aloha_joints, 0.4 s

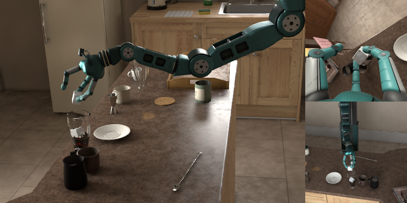R joints -15 60 50 10 -33 162, 822 202 261, 61 13 -79, -70 -38 -60, 52, tips 0 -46 152, 24 14 155, -24 14 155. Torso joints 755. Camera 191 1840 902, 19 -91 -37, -98 -19 -5
[-0.257, 1.051, 0.880, 0.180, -0.584, 2.831, 0.35, 0.000, -0.046, 0.152, 0.024, 0.014, 0.155, -0.024, 0.014, 0.155, 0.755]

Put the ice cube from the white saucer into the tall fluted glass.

[-0.276, 1.052, 0.800, 0.226, -0.472, 2.774, 0.25, 0.000, -0.047, 0.152, 0.014, 0.008, 0.151, -0.014, 0.008, 0.152, 0.755]
